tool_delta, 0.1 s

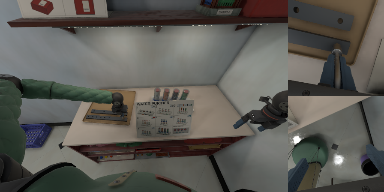R 539 499 237, 0 100 0, 99 0 -12, 110. L -183 726 450, 0 100 0, 100 0 -8, 8. Base. Head 7 47. Camera 815, 0 74 68, 100 0 0

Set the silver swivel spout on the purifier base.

R500500500500500500500 L501500461500500500492 B500500500
